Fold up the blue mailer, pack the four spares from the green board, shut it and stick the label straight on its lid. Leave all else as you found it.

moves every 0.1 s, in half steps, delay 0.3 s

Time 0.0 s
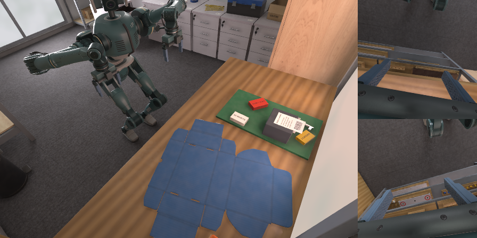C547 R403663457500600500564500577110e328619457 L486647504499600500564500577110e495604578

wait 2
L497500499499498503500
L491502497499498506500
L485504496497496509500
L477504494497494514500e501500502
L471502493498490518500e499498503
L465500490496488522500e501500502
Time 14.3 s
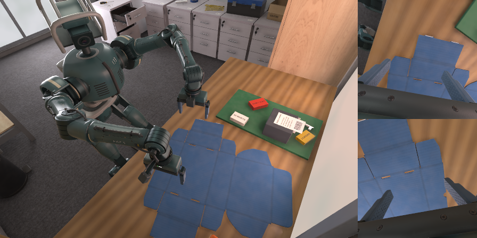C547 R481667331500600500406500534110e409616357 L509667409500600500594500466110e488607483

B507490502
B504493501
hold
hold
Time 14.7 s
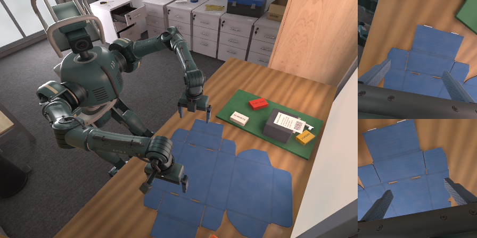C547 R483667325500600500406500533110e411616349 L510667403500600500595500467110e488607476

hold
hold
hold
R499508498500500500486 L499508498500500500486
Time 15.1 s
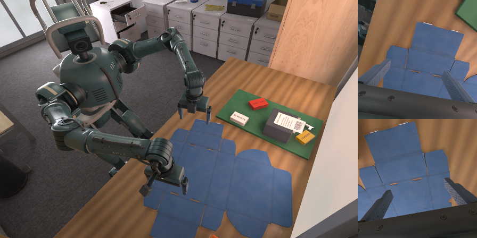C547 R483667324500600500405500533110e411616346 L509667402500600500595500467110e488607474

R497518495500500500473 L497518495500500500473
R496522493 L496522493
R496522493500500500467 L497520495500500500472
R496520493 L497520495
R496520493500500500472 L497520495500500500476
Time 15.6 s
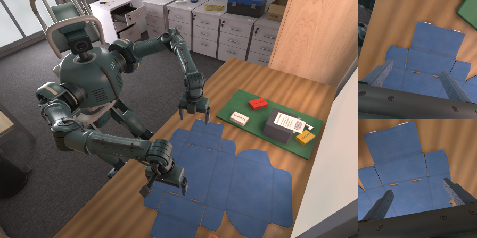C547 R482669323500600500405500533101e410617346 L509669401500600500595500467097e489608473

R496520493 L497520495
R497520495500500500476 L497520495500500500480
R497520495 L497520495
R496522493500502500480 L497520495500502500481
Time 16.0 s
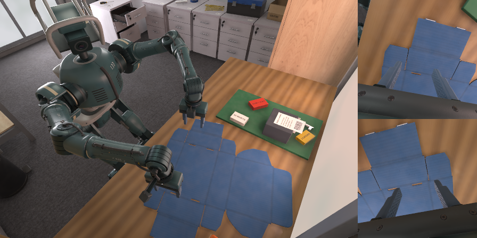C547 R481673322500600500405500533065e409619344 L508673400500600500595500467061e489610472

R496522493 L497520495
R496520493500500500481 L497520492500500500482
R496520493 L498520494
R496520493500500500481 L497520495500500500482e498504494
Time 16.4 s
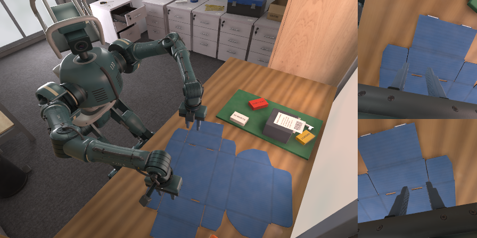C547 R480678320500600500406500533033e408621343 L508678399500600500594500467032e489612471

R497520495 L497522495e497502495
R497518495 L496518493
R497512495 L498512497
hold
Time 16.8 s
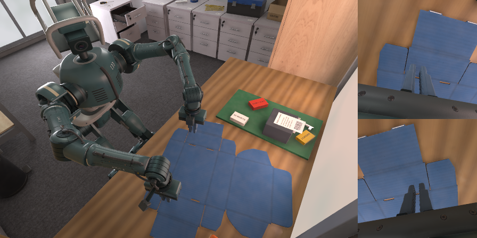C547 R479682319500600500406500533005e408623342 L507682398500600500594500467005e489614470

hold
hold
hold
R500524500 L500522500500500500510
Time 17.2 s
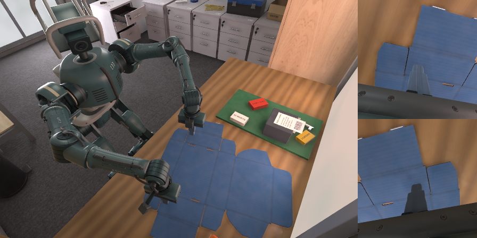C547 R479685318500600500406500533000e407624341 L506685397500600500594500467000e489615469

R500544500e502514499 L501542502500500500507
R499546498 L501546502
R497530502 L498530501
R479516516502506499500 L492518510500506500500
R459518532503510501500 L483518518501510502500
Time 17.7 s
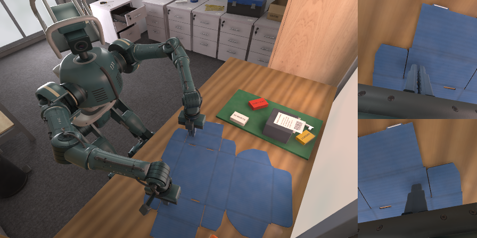C547 R479690318500600500406500533000e407626341 L507689397500600500594500467004e490617468

R447518543502510503500 L476518525501512502500
R444518546503510505500e446482476 L476518528501512502500
R446518545503512505500 L476518528502512503500
R446518545502512503500 L476518528502512503500
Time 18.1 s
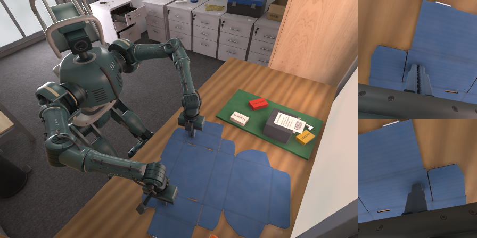C547 R475692320502600499407502537000e402625338 L506691398501600499593499464003e491617470

R444520546504512502500 L474518527504512502500e503492519
R444520546505512504500 L473518528504510502500e502490518
R443520545503512505500 L473518528502510503500
R443520545503512505500 L476518528502512503500
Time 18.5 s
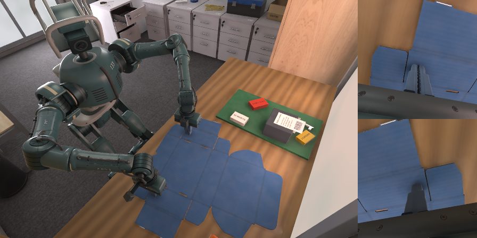C547 R467692328502600498410502543000e391620333 L502691403501600499590499457003e493615476

R442520546503512505500e461496492 L476518528502512503500
R443520545503512505500e462496494 L476518528504512502500
R443520545503510505500e462498494 L475518531504512502500
R443520545505510504500 L475518531504512502500
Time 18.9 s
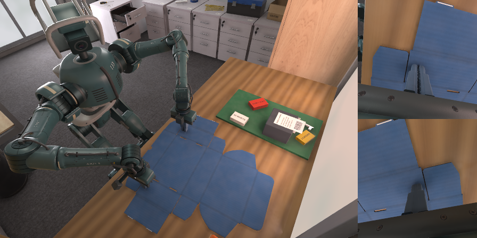C547 R455691337502600498414503551000e381619331 L497691408501600499586499449003e493613480

R441520544503512505500 L475518531502512503500
R444518542503512505500 L478516529502510503500
R461500528 L484506523504506502500
R484480513503502505510 L492494513
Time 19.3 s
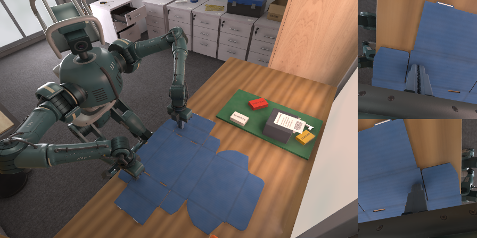C547 R445691346503600499419503558000e373617330 L493691413501600499581498441003e494611485

R517470503503500501500 L494482506e495484503
R538472506504500499523 L494472502499500498500
R553486508506500498500 L486478500495500496500
R563496508505498497520 L475488502492498496505
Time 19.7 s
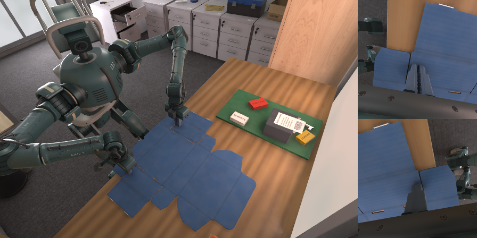C547 R438690351501600500422500562001e368617329 L490691417500600500578500438004e494611488

R570498508504498495500e559492513 L463496503491498494500
R570498511505498497520 L453502502490498492504
R569496510505498497500 L449504503487498492500
R569498510507498496520 L449504503487498492504
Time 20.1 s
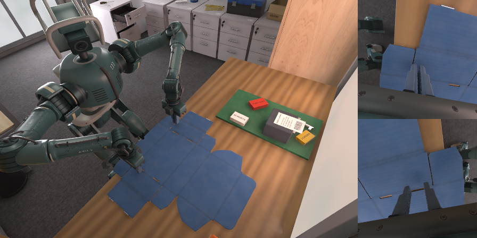C547 R449686353502600503421499562033e377616331 L487686417502600497578496438008e493606490

R569498510506498494500 L452504503487498492500e485474496
R569498510506498494520 L449504503487500492505
R569498510 L449504503487500492500
R572498510505500497520e555506528 L449504503487498492504
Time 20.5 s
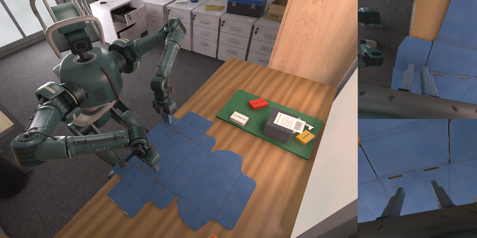C547 R464685355504600508420499560062e389616334 L476687418509599488579486440016e491603491

R572498510507498496500 L450504504487498492500
R570498508506498494520 L450504504489498491505
R569498510504498495500 L451502502487498492500
R563498508504498495500 L453504502487498492500
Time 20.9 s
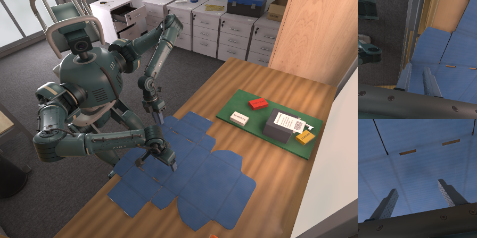C547 R479685357507599512420498560090e402618339 L466687418516596479578474443025e487597488

R540498507 L471502503
hold
hold
hold
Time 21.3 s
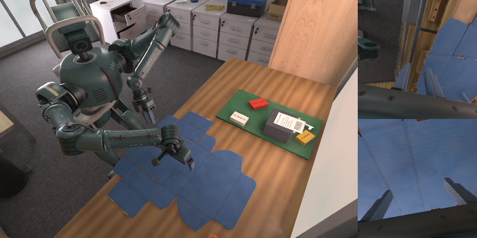C547 R494684359510598516419499558110e413622347 L455688419523593470576464447030e484594481

R493516500500504500500 L500510507500504500500e500500500
R488530503500506500500 L498520511500506500500e502504499
R488534503 L500528507
R492530503500504500500 L503534501500502500500
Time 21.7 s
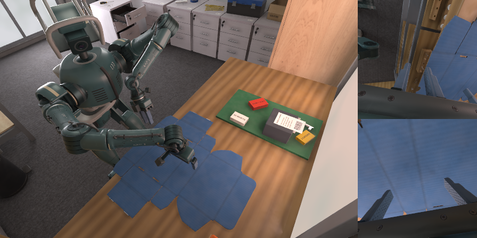C547 R495685360510598516419499558110e415622348 L454688419524592470576463447030e483594480

R496524501e498504497 L507538496
R497520499e499504498 L507534493
Re503504501 L514516488
R497518499 L521496484
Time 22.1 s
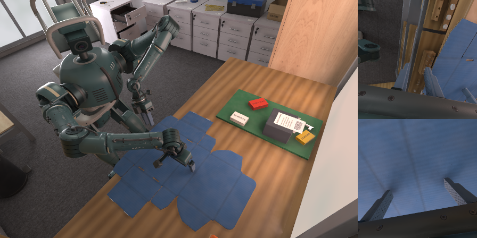C547 R493691360511598516421499561110e413625346 L454693420523592469575463445030e484597479

L518480488
L512468489
L517458486
L523450480
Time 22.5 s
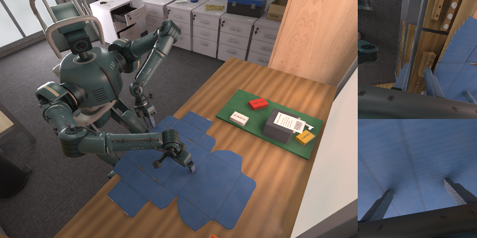C547 R493691360512598515421500561110e413624345 L457697418523592469575463445030e485599477

L528448474
L534450468
R498518504501498502500 L541458463501500502500
L546468460503500505500
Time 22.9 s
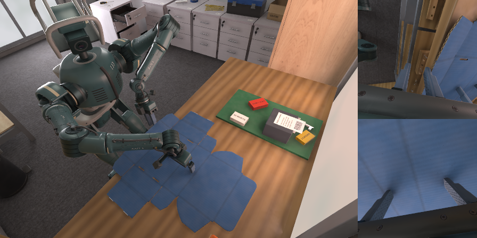C547 R493691360512598516421499562109e413624346 L459689417523593470575464444028e484595482

L550482460507500510500e510514501
L550494460509502513500
L553508460511502512500
L549524462509500511500
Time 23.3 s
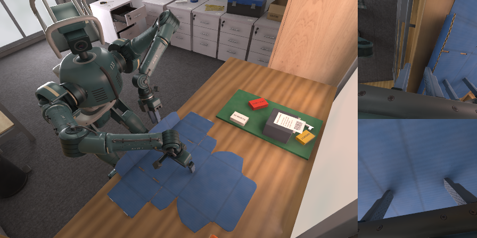C547 R493691360512598515421500562110e413624346 L465681411522593470575465444029e485594486

L541540468507500507500
L532546476506500506500
L518536488
hold
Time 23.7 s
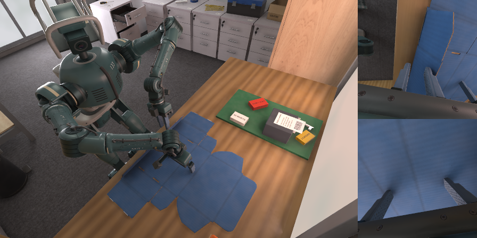C547 R493691360512598515421500562110e413624346 L476681402513596477577476441030e488600483

L508522497501500502500
hold
hold
L491492511500502500500e495484511
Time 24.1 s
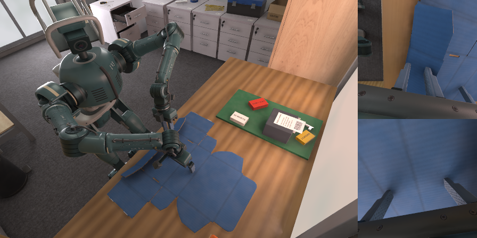C547 R493691360512598515421500562110e413624346 L480685400511597478578478441029e489604480

L473470525497502495500e488464525
L454472540492502491500e484456534
L449486550489500488500e483456535
L471502565493500490500e489468545
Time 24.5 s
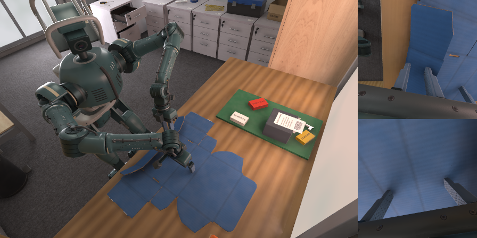C547 R493691360512598515421500562110e413624346 L479684400512597478577477441030e489603481

L502510575501500494500e502486557
L531514576516498506500e513506559
L547512567529498514500e517518547
L551506545529500514500
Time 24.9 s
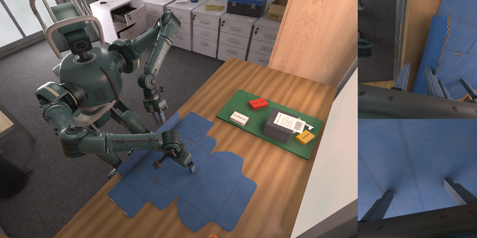C547 R493691360512598516421500562110e413624346 L471680411520594472575467442030e486594489

L547502520520500508500
L545496492
L541492471499498496507
L528492460496500493500
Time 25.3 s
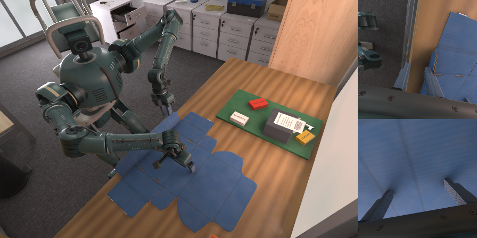C547 R493691360512598515421500562110e413624346 L479682425513598486577481439030e489597499

L516492456493500493520
L502492456492500496500e493492471
L489496454489500498500
L480498451488500501500
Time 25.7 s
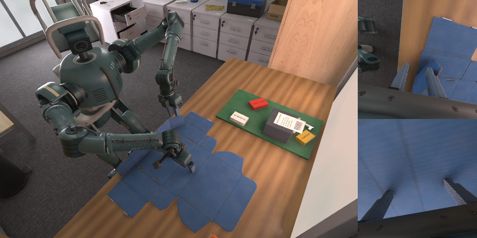C547 R493691360512598515421500562110e413624346 L487681421514598489577482438036e490599496

L473500453491502504494
L468500456492502506500
L465502461490502507480e493500476
L462504468490502507500
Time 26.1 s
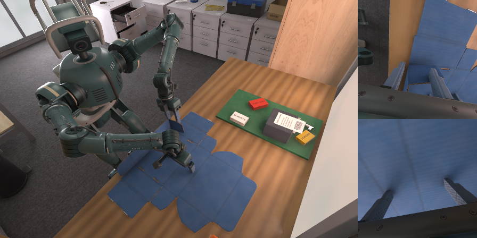C547 R493691360512598515421500562110e413624346 L486680412516597483576477440052e489598490

L465504476492502506480
L467506483
L476504489497500502507
L495502496
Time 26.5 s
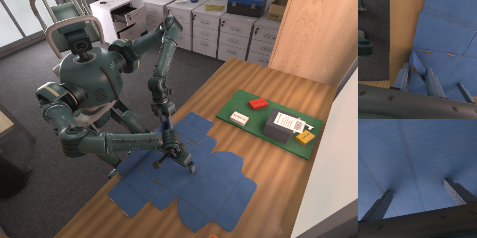C547 R493691360512598515421500562110e413624346 L479680404512596477577476440033e488599484

L517500503500500500526
L529500512503500498500
L535498517507500496516
L540498528508498494500
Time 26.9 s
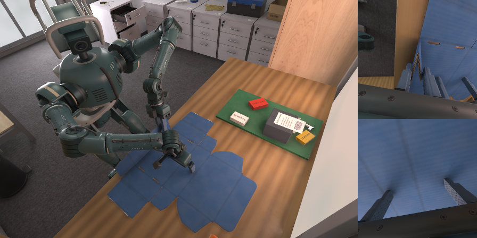C547 R493691360512598515421500562110e413624346 L473680400510596473577475441023e487599482

L545500539510498493494e502492525
L543502551513498494500e501490531
L536502551514498496500
L519502533
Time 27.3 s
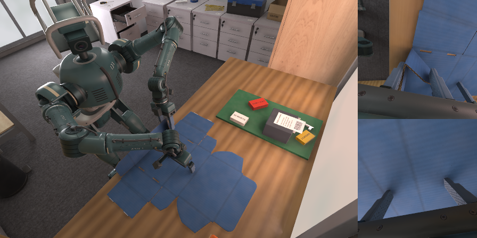C547 R493691360512598515421500562110e413624346 L480679404513596477577476440052e488599486

hold
L501500502
L502500499
hold
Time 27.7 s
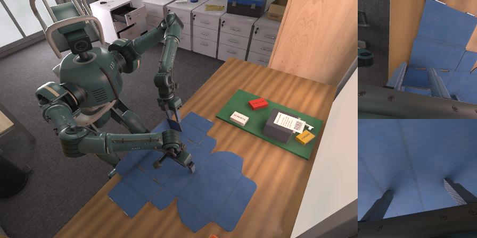C547 R493691360512598515421500562110e413624346 L487680414516597484576478439046e489598492

hold
hold
hold
hold
L502504499
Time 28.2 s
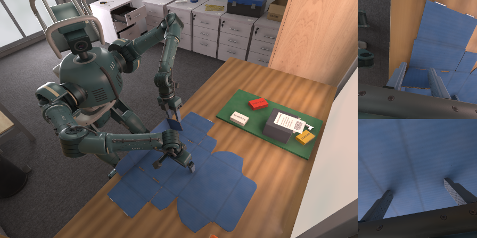C547 R493691360512598515421500562110e413624346 L487679414516597485576478439046e489598492

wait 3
R497500499501500502500 L523500509505476511510
R494480492499502503490 L544502516509452521520
R477452472491502508500 L551502519510442522500e507514500
R454434456483500511484 L547500517510440519519e504510492
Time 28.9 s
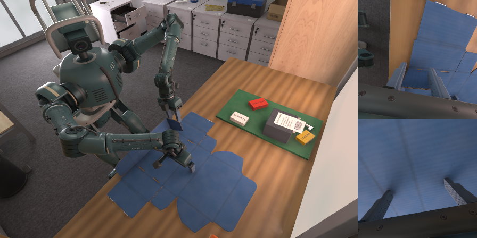C547 R493691360512598515421500562110e413624346 L487680414516597485576478439046e489598492

R436434454482500512500 L541502511508440516500e502506489
R427442459483500511487 L537506505505438511510
R417458480486500507500 L532504498503436505500
R408472499489500502485e418464470 L528504496502436503510
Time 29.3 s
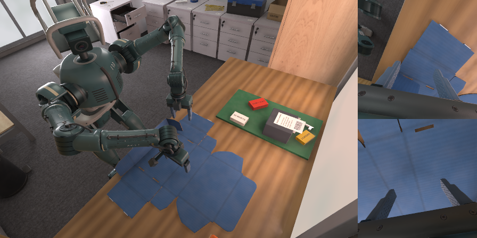C547 R488683355507599509422500562091e409619345 L497680418505600496596494473075e490601492

R398482513493500497500e405470469 L524504493501438502500e502510489
R395486519495500496485e401482470 L523506492500438500510e510522493
R394490525497500495500e401492474 L523506492500436500500
R396492524497500495484e400500480 L523508492498438501507
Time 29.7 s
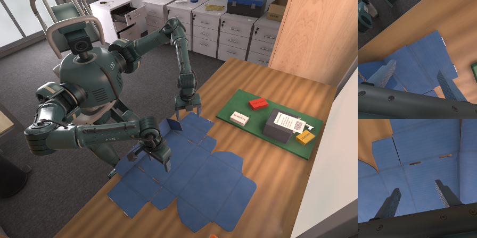C547 R471673350502600499422503562069e395610339 L504681418500600500598500520093e491602489

R393490523497500495500e402508486 L521512491498446501500
R393490523495500496484 L517520493500456500500e509524492
R394490525495500496500 L509532496500472500500e513532498
R402496522498500497500 L504540499e511526498
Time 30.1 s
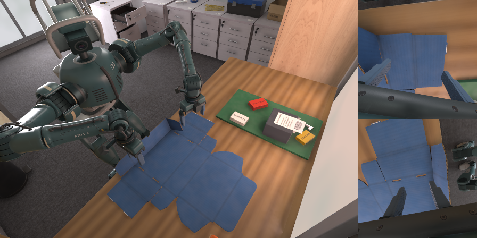C547 R448670354507600495422509562046e373607333 L509682416500600500578500562110e492605487

R438526515499500498500 L500534500
R479560504 L500524500
R500576500 L500522500500500500500
R503570498 L500518500
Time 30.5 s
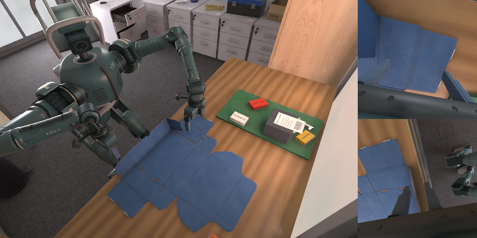C547 R426668359511599491423514562030e351613331 L511688415500600500562500578110e494611485

R518538488 L500518500
R536504474
R546488467498500497500
R547488469496500493507e521484503
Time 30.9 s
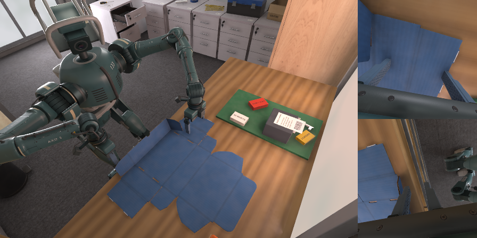C547 R423682359511599491423514562030e351618330 L511691415501600500562500578110e494612485

R547490481496500493500
R546490493496500493519
R545494506497500492500
R543496517501500490500
